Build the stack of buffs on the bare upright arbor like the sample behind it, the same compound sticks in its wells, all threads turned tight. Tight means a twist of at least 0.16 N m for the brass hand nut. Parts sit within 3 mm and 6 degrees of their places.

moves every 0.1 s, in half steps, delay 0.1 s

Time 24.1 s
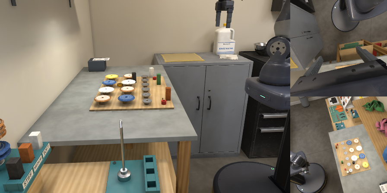C521 R602526575500600499516499401110e666456520

hold
B503502500
B511507500
B523514500
B534521500
B542527500
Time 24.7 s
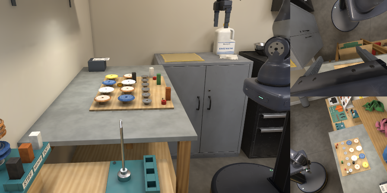C521 R595526569500600499516499401110e658456514

B548531500
B551533500
B553534500
B552533500
B549531500
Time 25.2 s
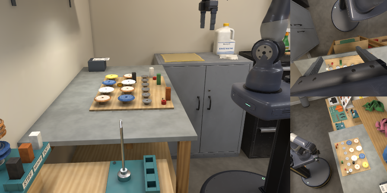C521 R570526547500600499516499401110e634456492

B543527499
B534522499
B523515500
B513508500
hold
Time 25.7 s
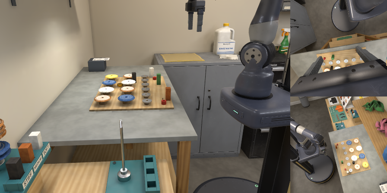C521 R556526534500600500515500401110e620456480

hold
hold
hold
hold
R489510488500492497500
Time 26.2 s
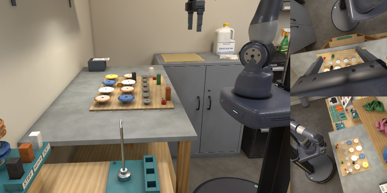C521 R556526534500600499515499401110e619456479

R475522476502482496500
R466532466503464492500
R463536463505448485460
R460538463506440483460
R460536463508438485460
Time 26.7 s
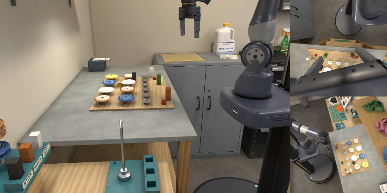C521 R547535526509599505550500413098e615455484

R460536463510438488460
R459536464512438489468
R460536466513438491500
R457536466515438489500
R456534464514438492500
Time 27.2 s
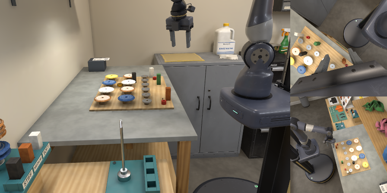C521 R536545516512596524590500456057e606455487

R455534466514438495500
R455534466517438498500
R453536464518438499500
R452536463517438501500
R452534463517438504500
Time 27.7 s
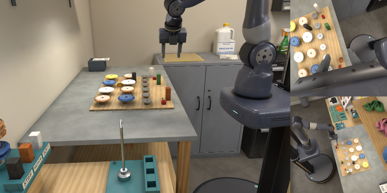C521 R524555506495591542599499513057e599456485

R452534463515438505500
R451534461515438508500
R448536458514436509500
R451536458512438510500
R451536458512438513500
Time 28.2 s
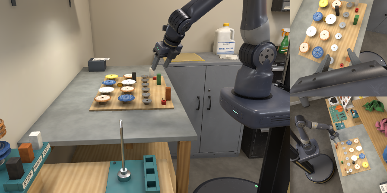C521 R510564495464583543575499566057e592458482

R452538457511440515500
R456542456507454510500
R462544462503472506500
R473538473500488503500
R485528487
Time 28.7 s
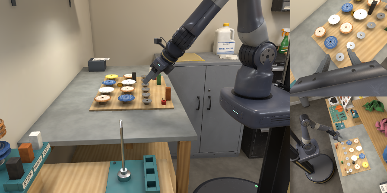C521 R500575484444577531548499588057e583460479

R494514497
hold
hold
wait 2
R503498503
hold
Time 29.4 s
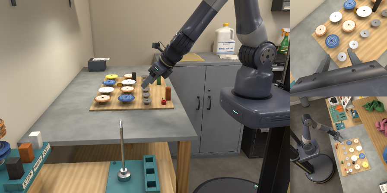C521 R498577483444577531548500588057e579462477

hold
hold
R498514504
R496530504500498500500
R494542505
R494546505
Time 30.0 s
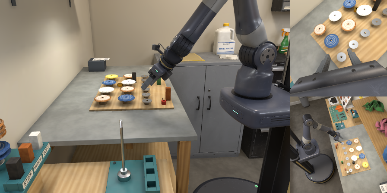C521 R498581484444577531548500588057e573465476

R496548504
R499544501
R501536501
R501528501
R501522501
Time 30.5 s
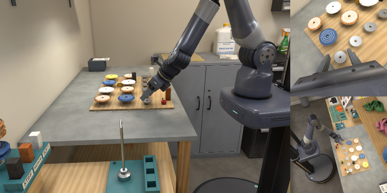C521 R497593485444577531548500588057e563471475

R500516500
R500508500
hold
hold
R501498501501500501460
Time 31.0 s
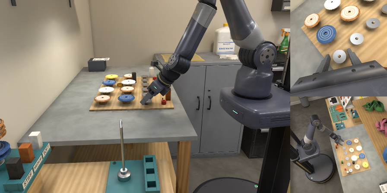C521 R497596485444577531548500588057e561472474

R501498501501500501460
R503500500500500500460
R501500501499500499460
R501500501500500500490
R501500501500500500490
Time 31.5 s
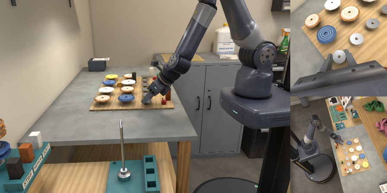C521 R497596485444577531548500588041e561472474

R501500501500500500490
hold
hold
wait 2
R501484501
R501466499
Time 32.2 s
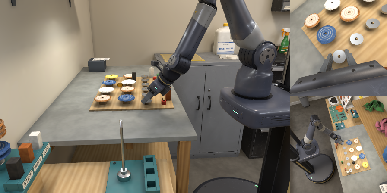C521 R497595485444576531548499588041e562471474

R500446489499498501500
R498436472500496500500
R495434445500490500500
R492440418500482500500
R491448402500478500500
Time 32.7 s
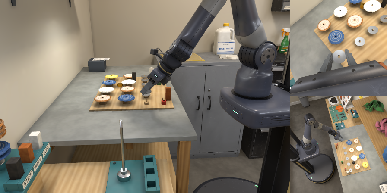C521 R496580473441577526541500591041e575464473

R491458396500478500500
R491466396500478500500
R490468392499478501500
R490470392499478501500
R492472394500476500500
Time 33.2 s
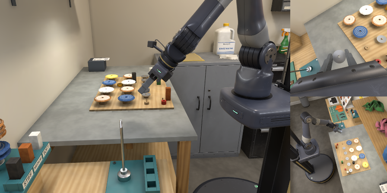C521 R494570444437576514522500598041e581463466

R493472392500476500500
R493474392499478501500
R492474394499478501500
R490474395500478500500
R493476398499480499500
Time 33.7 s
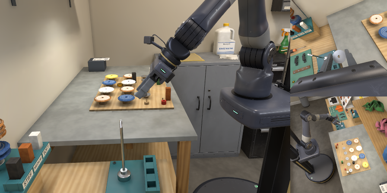C521 R492564417435576502503499600041e581465460

R494478402499482499500
R494484411499488501500
R493490422499494501500
R497502446
R498508469
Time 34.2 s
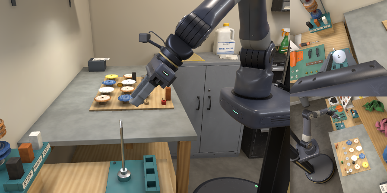C521 R490561392436577495491500600041e577471448

R499506487
hold
hold
hold
hold
R486500499
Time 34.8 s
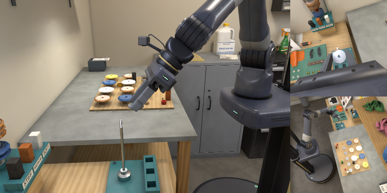C521 R490562390436577494491500600041e577472447

R472500496
R463504496
R462504494
R469512496
R480518499
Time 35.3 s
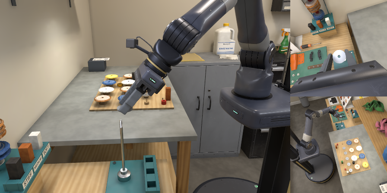C521 R481564388436577495491500600041e571477444

R492522500
R499524501
R501524501
R501520501
R501516501
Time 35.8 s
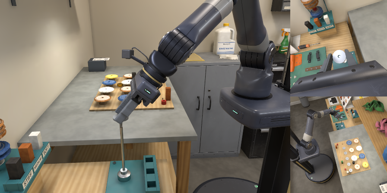C521 R480570387436577494491500600041e568480442

R503514503
R503508503
hold
hold
R501516501
R501540501
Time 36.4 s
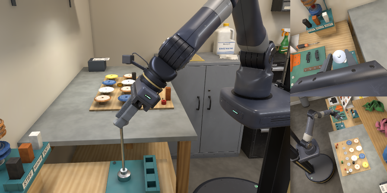C521 R480573387436577494491500600041e567481441

R501564501
R503576503
R501582501
R501582501
R501580501
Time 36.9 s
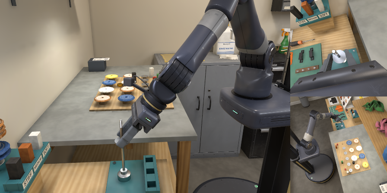C521 R480592387436577495491500600041e561491435

R501576501
R501562501
R501548501
R501532501
R501520501500498500513
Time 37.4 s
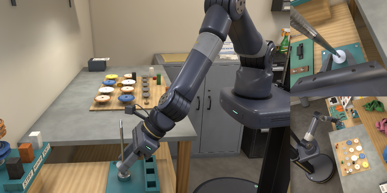C521 R480610388436577495491500600041e556501430

hold
hold
hold
hold
hold
R515482505500500500538
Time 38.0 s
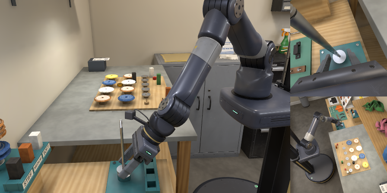C521 R480612387436577494491500600054e556501430

R530464505
R544446509500502500500
R549438520
R536438545500506500500
R520448572500510500500
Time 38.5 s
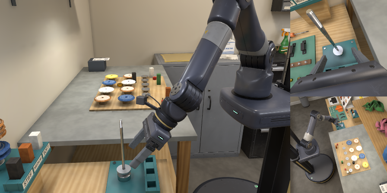C521 R489598392436576496493500600092e564488435

R501462589500514500500
R488472599500516500500
R477482602500516500500
R473486604500516500500
R472488605500518500500
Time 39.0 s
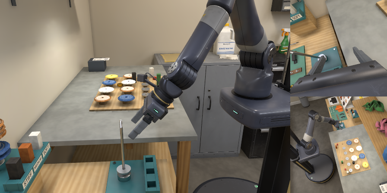C521 R486592415436576503505500600092e565480445

R472488605500518500500
R472486605500518500500
R472486605500516500500
R470486604500516500500
R472488605500518500500
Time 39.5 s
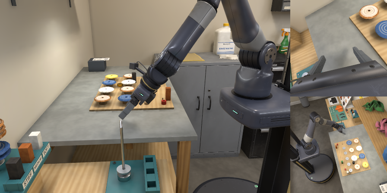C521 R477588446437577514522500598092e561476461

R472488605501518501500
R472488602501516501500
R472486602500518500500
R472486605500518500500
R473486604500516500500
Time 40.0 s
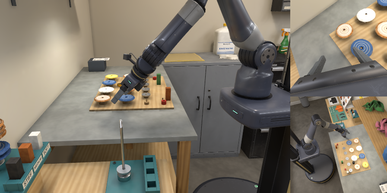C521 R469585474440577524538500593092e557475473

R473488604500516500500
R472486602501518501500
R472488602501518501500
R473488604500518500500
R473486604500516500500
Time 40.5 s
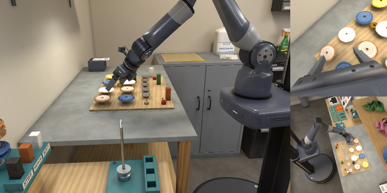C521 R461582501445577533552500586092e553477484

R473486604501516501500
R473488604503518500500
R475488599500518500500
R473490598500516500500
R475494594501514501500
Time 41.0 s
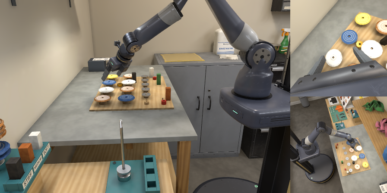C521 R454580526450577540563500577092e550481493

R478500588501512501500
R478506580
R482512566500504500500
R488520546
R495522524
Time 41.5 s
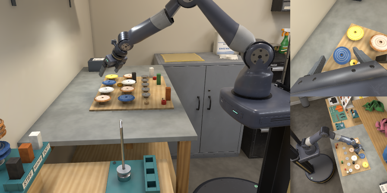C521 R447583548454577544569500572092e543490504

R498512507
R501502501
hold
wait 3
R503496497
hold
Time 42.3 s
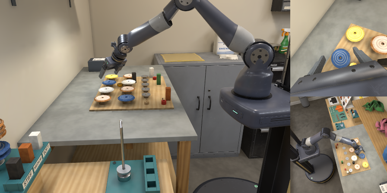C521 R447585549453577544569500572092e542492505

hold
hold
R501514499
R501530499
R499536499
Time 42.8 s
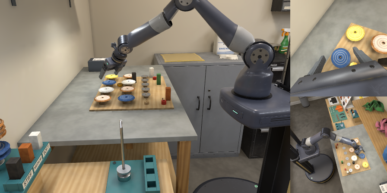C521 R447588549453577544569500572092e541493505

R500532500
R501524499
R503520500
hold
hold
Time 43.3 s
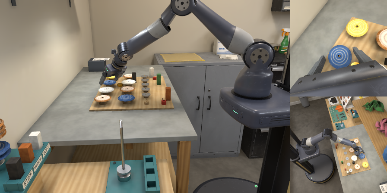C521 R446594548453577544569500572092e539497506

hold
R501498499500500500460
R501498499500500500460
R503498500500500500460
R503498500500500500460
R503498500500500500460
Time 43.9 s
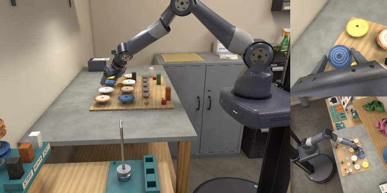C521 R446594548454577544569500572073e539497506

R501498499500500500490
R503498500500500500490
R503498500500500500490
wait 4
R500482500
R501464499
R505448487
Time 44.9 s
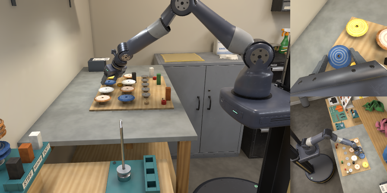C521 R446592548454577544569500572073e540495505

R508440471500498500500
R514442441500492500500
R519452414500488500500
R522464400500484500500
R523472395500482500500
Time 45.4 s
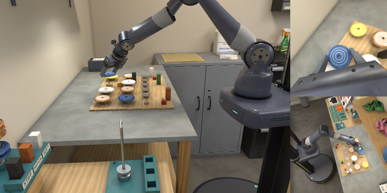C521 R449578534451577541564500577073e548483496

R524480393500482500500
R524484393500482500500
R523488392500482500500
R521488393499482499500
R521488393499482499500
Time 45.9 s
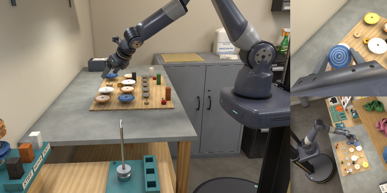C521 R455574508445576534552499586073e554476487

R523490392499482501500
R524490393499482501500
R523488395500482500500
R523488392499482499500
R523490395499482499500
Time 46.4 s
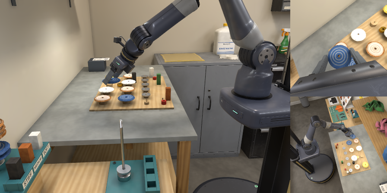C521 R461571476440576523535500594073e562472474

R523488395500480500500
R523488395500482500500
R524490393500482500500
R523490392499482501500
R524488393497482500500
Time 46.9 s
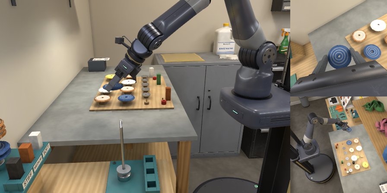C521 R467568446437576513519499598073e566471465

R523488395499482499500
R523488395500480500500
R523488395500480500500
R523488398500482500500
R523490398499484501500
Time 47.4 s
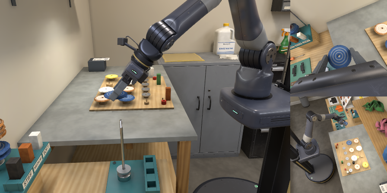C521 R473565417436577501502499600073e569472455

R521492405499486501500
R520496413499488499500
R517500424499492499500
R514504435
R510510455
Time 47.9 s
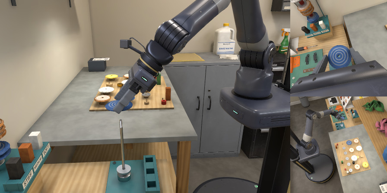C521 R479565393436577495491500600073e570477445

R508516476
R503518492
R501518499
R501516501
R503516503
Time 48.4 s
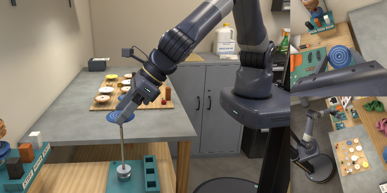C521 R480569387436577494491500600073e568479442

hold
hold
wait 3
R501498504
hold
hold
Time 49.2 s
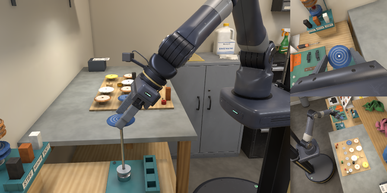C521 R480571388436577494491500600073e568480442

hold
R501516504
R500538503
R501562501
R501574501
R501580501
